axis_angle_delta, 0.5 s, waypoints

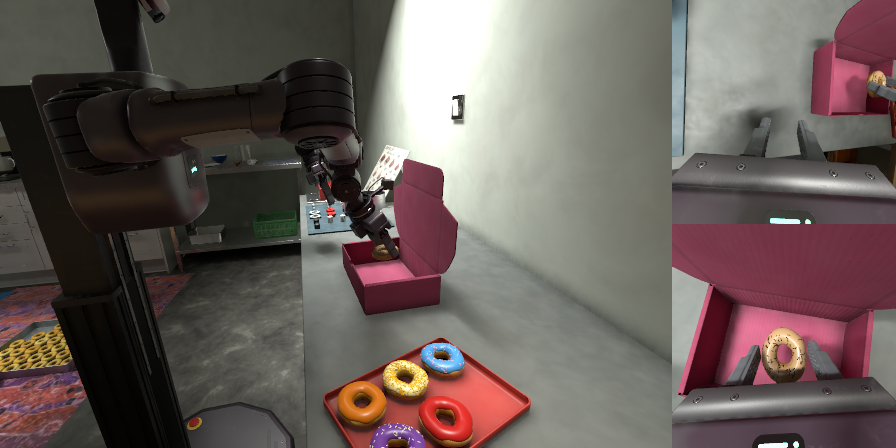R 556 -4 108, 48 12 -87, 24 -97 0, 62. L 471 309 169, 28 -40 -87, -7 -92 39, 35. Base. Camera 306 -732 431, 16 94 -31, 98 -19 -6

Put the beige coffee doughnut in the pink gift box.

right position: 3.4 1.0 -6.1; rotation: 0.46 -0.84 -0.28 0.2; gripper: 5.9
left position: 0.1 0.0 0.0
base: 0.0 0.0 0.0
